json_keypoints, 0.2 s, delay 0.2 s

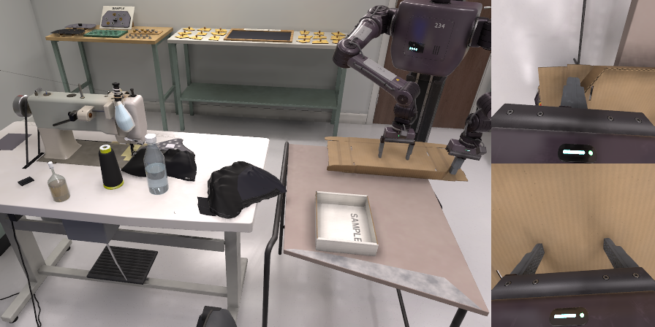R 367 26 715, 1 0 -100, 44 -90 0, 100. L 381 252 732, 6 -12 -99, 43 -89 13, 0. Base. Camera 1809 280 1528, -69 -48 -54, -57 82 0
{"right": {"points": [366.3, 26.0, 834.7, 340.8, 80.2, 714.8, 393.1, -27.5, 714.7]}, "left": {"points": [373.8, 266.6, 851.3, 385.3, 243.5, 733.6, 376.8, 261.4, 731.0]}, "base": [0.0, 0.0, 0.000]}

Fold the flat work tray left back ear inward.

{"right": {"points": [366.2, 24.8, 820.2, 341.2, 79.5, 700.3, 392.4, -29.1, 700.2]}, "left": {"points": [385.9, 219.1, 846.8, 403.8, 180.6, 734.1, 395.3, 198.3, 728.6]}, "base": [-0.1, 0.1, 0.001]}
